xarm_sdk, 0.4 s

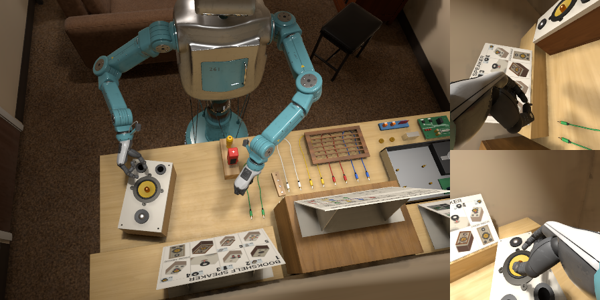R 497 -389 1070, 54 54 -64, 70 -71 0, 20, tips 15 22 124, 16 71 125, 6 43 74. L 624 15 1062, 20 16 -97, -64 77 -1, 0, tips 17 -35 107, 19 -54 108, 6 -44 67. Base. Camera 922 -155 2238, -37 9 -92, 14 99 4
right.set_servo_cartesian([497.1, -389.3, 1069.8, 179.6, -49.9, 45.1])
right.set_gripper_position(175)
right.move_thumb(15.1, 22.3, 123.9)
right.move_index(15.6, 71.0, 124.8)
right.move_middle(6.1, 43.0, 74.2)
left.set_servo_cartesian([624.4, 15.2, 1062.0, -179.6, 15.0, -140.2])
left.set_gripper_position(0)
left.move_thumb(17.1, -35.0, 106.5)
left.move_index(18.8, -53.8, 107.7)
left.move_middle(6.4, -44.2, 67.1)
base.move(0.0, 0.0, 0.0)

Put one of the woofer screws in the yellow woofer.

right.set_servo_cartesian([497.8, -391.1, 1068.8, 179.7, -49.9, 45.0])
right.set_gripper_position(176)
right.move_thumb(15.0, 22.3, 123.9)
right.move_index(15.5, 70.8, 124.8)
right.move_middle(6.1, 43.2, 74.5)
left.set_servo_cartesian([624.7, 13.2, 1061.4, -180.0, 15.0, -140.3])
left.set_gripper_position(2)
left.move_thumb(17.3, -37.6, 105.5)
left.move_index(19.0, -51.8, 106.6)
left.move_middle(6.3, -44.0, 66.9)
base.move(20.4, -51.3, -8.4)
